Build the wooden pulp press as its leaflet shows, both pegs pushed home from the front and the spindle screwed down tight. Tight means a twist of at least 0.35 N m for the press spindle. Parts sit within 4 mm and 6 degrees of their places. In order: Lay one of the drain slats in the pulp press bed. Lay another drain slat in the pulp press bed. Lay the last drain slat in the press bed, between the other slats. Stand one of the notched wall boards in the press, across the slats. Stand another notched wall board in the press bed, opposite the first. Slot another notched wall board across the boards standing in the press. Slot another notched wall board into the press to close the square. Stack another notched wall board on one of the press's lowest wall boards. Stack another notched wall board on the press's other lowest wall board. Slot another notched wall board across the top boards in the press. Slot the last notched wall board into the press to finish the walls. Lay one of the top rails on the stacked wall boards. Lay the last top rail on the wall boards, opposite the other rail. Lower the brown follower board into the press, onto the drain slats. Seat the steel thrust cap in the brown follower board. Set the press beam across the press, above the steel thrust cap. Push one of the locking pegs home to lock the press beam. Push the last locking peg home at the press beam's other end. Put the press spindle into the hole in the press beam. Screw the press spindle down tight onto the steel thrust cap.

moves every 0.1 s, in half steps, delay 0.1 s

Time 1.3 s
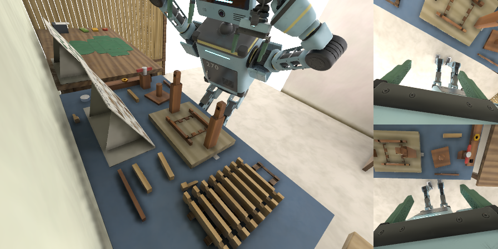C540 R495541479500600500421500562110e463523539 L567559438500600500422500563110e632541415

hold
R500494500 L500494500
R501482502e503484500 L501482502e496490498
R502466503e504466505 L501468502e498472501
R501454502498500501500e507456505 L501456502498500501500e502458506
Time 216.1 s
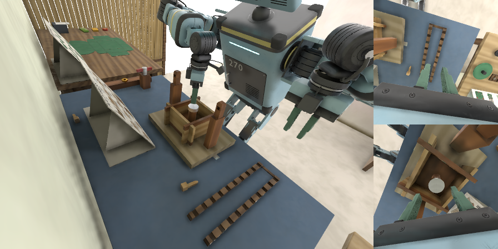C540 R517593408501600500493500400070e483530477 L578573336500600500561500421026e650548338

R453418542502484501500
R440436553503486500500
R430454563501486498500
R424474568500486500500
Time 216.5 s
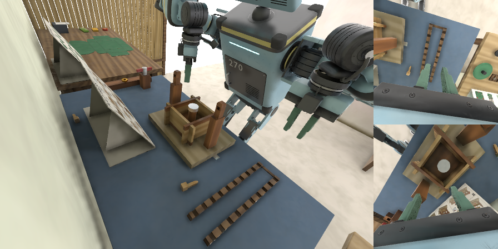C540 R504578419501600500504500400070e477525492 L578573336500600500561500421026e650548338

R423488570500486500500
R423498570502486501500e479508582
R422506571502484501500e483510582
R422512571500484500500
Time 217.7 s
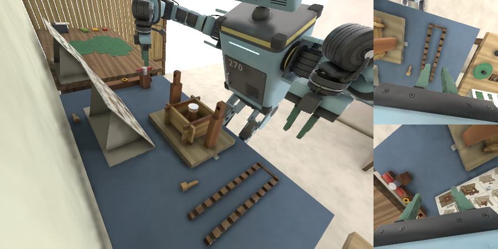C540 R453590465501600501538500407070e471540540 L578573336500600500561500421026e650548338

R429546564500486500500
R430550563500486500500
R430552563502484501500
R432554561502484501500
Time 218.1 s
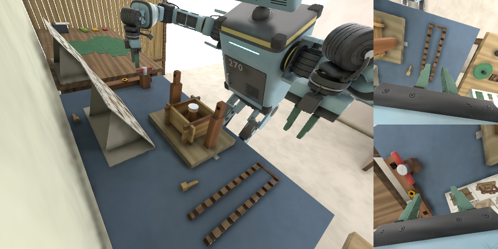C540 R435603481501600501549500413070e473546547 L578573336500600500561500421026e650548338

R433554560500486500500
R434558558499486502500e501518508
R438562556499486502500e499516502
R444568551500486500500
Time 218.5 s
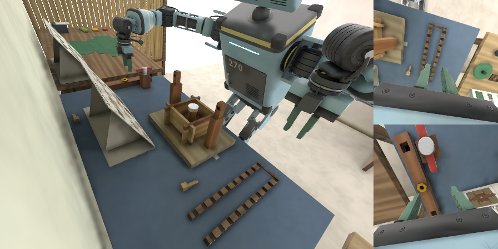C540 R423614492501600500557500418070e473550549 L578573336500600500561500421026e650548338

R452572544500488500500
R466566529
R482552514500498503500
R494530505
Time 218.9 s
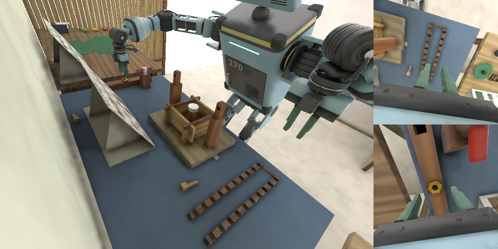C540 R415629499501600501562500421070e472556547 L577573336500600500561499421026e650548338

hold
hold
hold
hold
R503518500
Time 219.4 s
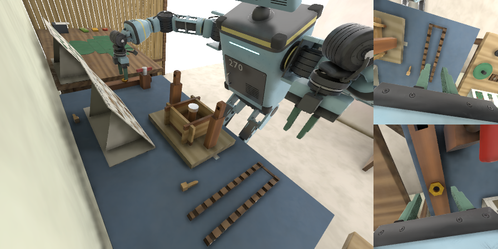C540 R415630499500600501562500422070e472556547 L578573336500600500561499421026e650548338

R506536499
R504544501
R500542500
R500540500
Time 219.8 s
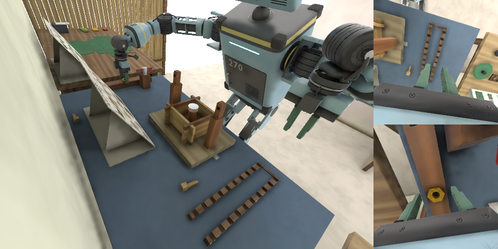C540 R415638499501600501562500421070e472560545 L578573336500600500561499421026e650548338

R501532498
R500516500
R500504500
hold
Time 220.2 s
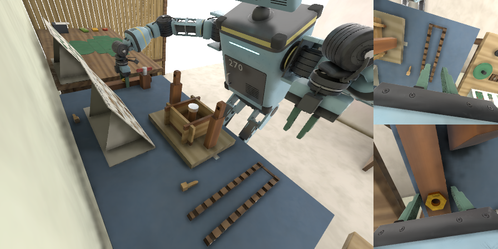C540 R415643499500600501562500421070e472561544 L578573336500600500561499421026e650548338

hold
R500500500500500500460
R500500500500500500460
R500500500500500500460
R500500500500500500460
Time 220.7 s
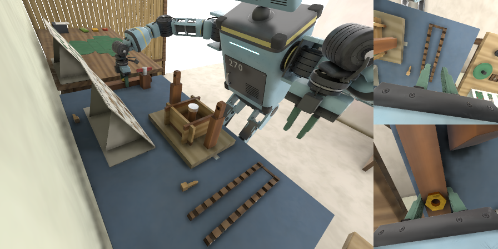C540 R415643499500600501562500421050e472561544 L578573336500600500561499421026e650548338

R500500500500500500490
R500500500500500500490
R500500500500500500490
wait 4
R500464500
R500428500500496500500
R500400497500486500500e506458519
